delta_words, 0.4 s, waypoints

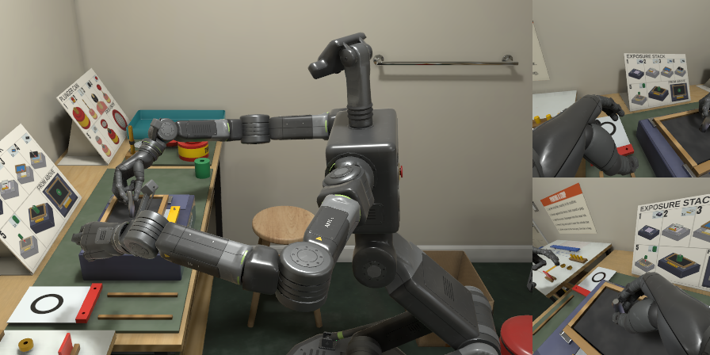R -359 669 1261, 19 66 -72, -97 0 -25, 9, tips 14 39 125, 22 62 127, 3 63 126, -10 40 66, -21 39 60. L -353 643 996, -15 72 68, 98 20 1, 70, tips 15 -4 124, 24 -89 125, 6 -89 125, -10 -41 66, -21 -39 60. Base. Camera 831, 0 44 90, 100 0 0

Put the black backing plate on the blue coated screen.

R left 2 down 1 tipaway 0 close 9t500501500i500499500m500499500r500499500l500499501 L right 0 close 1t500499500i500500500m500500500r500500499l499500499 B500500500
